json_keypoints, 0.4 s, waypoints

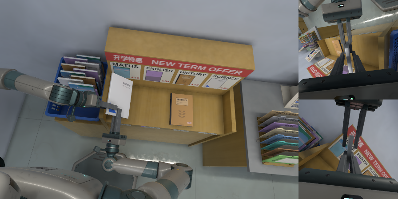R 435 -73 328, 98 12 14, -1 -75 66, 12. L 437 -46 360, 18 -65 -74, 0 75 -66, 30. Base. Camera 194 -207 1248, 35 -1 -94, 21 -97 9
{"right": {"points": [317.4, -86.5, 311.4, 435.5, -60.7, 317.8, 435.3, -84.4, 338.6]}, "left": {"points": [415.3, 32.1, 448.0, 437.2, -27.5, 343.2, 437.0, -64.8, 376.1]}, "base": [0.0, 0.0, 0.000]}

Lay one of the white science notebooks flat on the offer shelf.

{"right": {"points": [318.9, -92.4, 306.8, 436.9, -71.0, 318.0, 436.6, -86.0, 331.3]}, "left": {"points": [412.8, 37.8, 453.1, 435.0, -6.8, 335.1, 434.6, -74.0, 394.5]}, "base": [0.1, 0.0, 0.000]}
